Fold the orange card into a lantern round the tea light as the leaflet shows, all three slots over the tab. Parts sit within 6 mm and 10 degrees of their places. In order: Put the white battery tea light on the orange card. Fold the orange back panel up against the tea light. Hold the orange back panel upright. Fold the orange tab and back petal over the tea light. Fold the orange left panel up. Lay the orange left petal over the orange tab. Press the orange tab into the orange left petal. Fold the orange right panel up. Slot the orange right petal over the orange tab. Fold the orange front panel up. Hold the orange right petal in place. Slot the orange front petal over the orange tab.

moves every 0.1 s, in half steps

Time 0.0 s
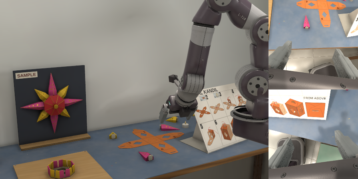C513 R673596652465590525564504577094e678485603 L534594552483573566596497527094e563486511

R499498499500500500496
R474486509501496501500
R432470525503488505493
R404458536506484508500
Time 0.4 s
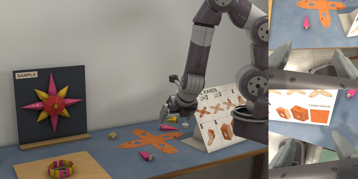C513 R664592656461589524560504580083e675484603 L534594552483573566596497527094e563486511

R398456540508482509500
R396460539508482509500
R396466539506482511492 L500498497
R395474540508482512500
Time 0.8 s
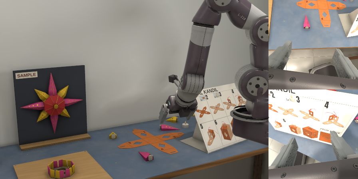C513 R642584664453585523548503587075e666483605 L534594552483573566596497527094e563486511

R392480541511482512500
R398484540511482512500
R407486535509484511500
R429488526506488508500
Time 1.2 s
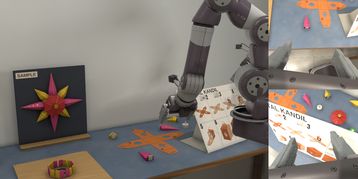C513 R621582672444580522537501593075e659486610 L533594552483573566596497527094e563486511

R456490514505492507500
R479494506
hold
hold
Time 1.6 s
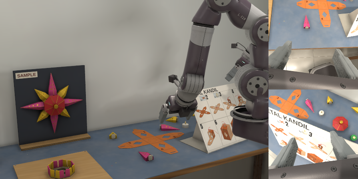C513 R616581674442579521535500594075e657487612 L534594552483573566596497527094e563486511

hold
hold
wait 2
R501496499
hold
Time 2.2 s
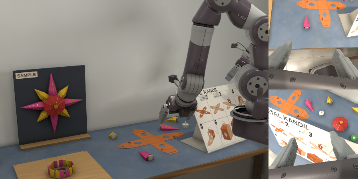C513 R617581674442579521535500594075e657487612 L534594552483573566596497527094e563486511

hold
hold
B503501499
B512502495
B524504490
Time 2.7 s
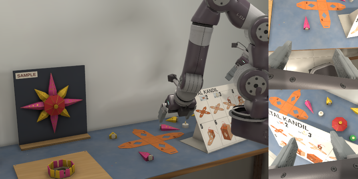C513 R616580675442578522536500593075e655487613 L532594554484573567597498526094e561486513

B535506485
B545508482
B553509479
B559510476
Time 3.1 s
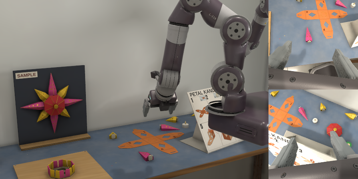C513 R608581690444579525541500591075e645487624 L517594575488573567598497520094e546486529

R501500498 B562510474
B563510474
B562510474
B559510476
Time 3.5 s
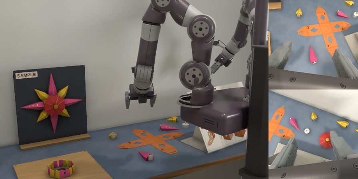C513 R600581710446579530548500588075e632487640 L500594602493573568599497513094e525486553

B553509478
B544508482
B535506486
B524504490
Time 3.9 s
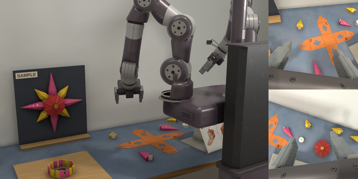C513 R595581723448579532553500585075e623487653 L489594620497573568600497508094e511486572

B512502495
hold
hold
hold
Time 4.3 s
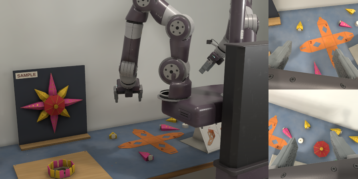C513 R595581723447579533553500585075e622487655 L489594621497573568600497507094e509486575

hold
hold
hold
hold
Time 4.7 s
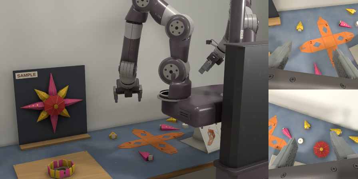C513 R595581724448579532553500585075e622487655 L489594622497573568600497507094e509486576

L502498497
hold
hold
R489528491497490501500 L505516519496524502500
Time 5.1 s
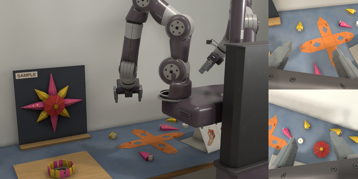C513 R595581724447579532552500585075e622487655 L489594622498573568600498505094e509486576

R471574479490476501500 L515542550491558508495
R460604473487468502500 L519560571489580515500
R456612472489466503500 L519564575492586518500
R460610470494466503500 L518564573494586522500
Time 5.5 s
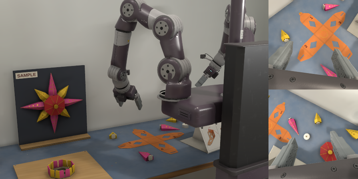C513 R586604718441580512531509595075e620499668 L493608637526580554586506449089e498495590

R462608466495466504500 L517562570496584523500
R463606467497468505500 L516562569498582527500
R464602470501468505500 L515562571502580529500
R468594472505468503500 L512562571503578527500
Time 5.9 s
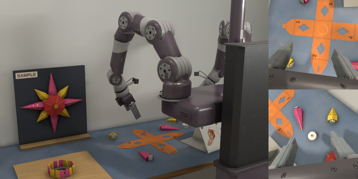C513 R578627711437578495506511599075e617518680 L496622653537587532538518409089e495507610

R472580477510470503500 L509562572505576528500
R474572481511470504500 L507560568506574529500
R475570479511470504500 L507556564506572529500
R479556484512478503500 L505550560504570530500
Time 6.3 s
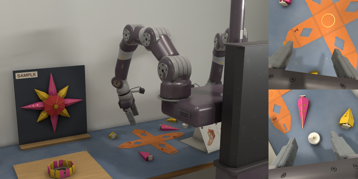C513 R572643707437577487483503598075e612535685 L497635668531594515481522404089e498521625

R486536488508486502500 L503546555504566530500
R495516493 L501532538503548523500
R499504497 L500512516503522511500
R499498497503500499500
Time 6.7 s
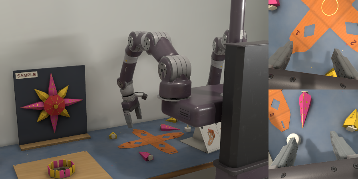C513 R571647706437576486479500598075e611540685 L497640675522597508452518414089e503529632

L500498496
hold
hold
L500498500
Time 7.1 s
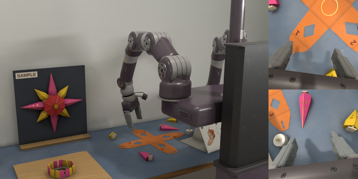C513 R571647706437577486478500598075e611539685 L497640675522597509453518414089e504529632

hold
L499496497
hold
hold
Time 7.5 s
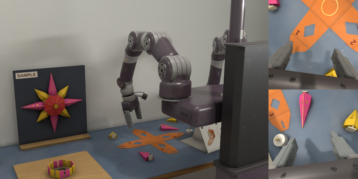C513 R571647706437577486478500598075e611539685 L497640675522597509453518414089e503529632

L502502501499506502500
L501516519500528512500
R501498494 L501534538500550523500
R503498474 L500540548501560531500
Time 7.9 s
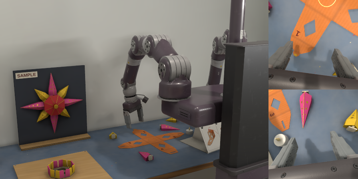C513 R571647705437577487479500598075e611539685 L497645681512599504431511429089e507534636

R503500451 L500538548501558531500
R505498431 L500526532501542522500
R505498420 L498512515502524513500
R504498421 L498502503
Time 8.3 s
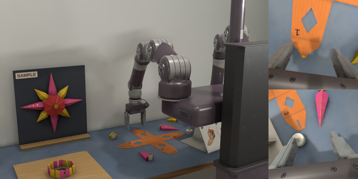C513 R572647691437577487479499598075e611536681 L497650687499600502413500450089e512542640

R501500429 L500498500501502503500
R501500450
R502498473
R501498487
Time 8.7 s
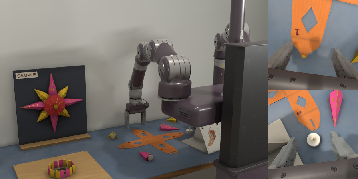C513 R573647682437577487479500598075e611534678 L497650687499600502413500450089e513542640

R500498496 L499498497
hold
hold
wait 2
L499500497
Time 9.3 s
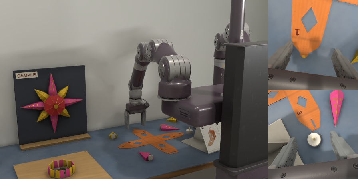C513 R573647682437577486478500598075e611534678 L497650687499600502413500450089e513542640

L500500496
L500498496
hold
L499498497
hold
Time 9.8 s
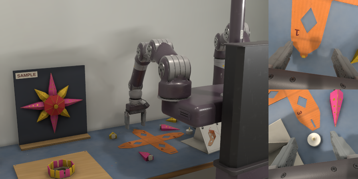C513 R573647682437577486478500598075e611534678 L497650687499600502413500450089e513542640

R498508496500500500494
R491526495
R487536495500500500487
R487536495
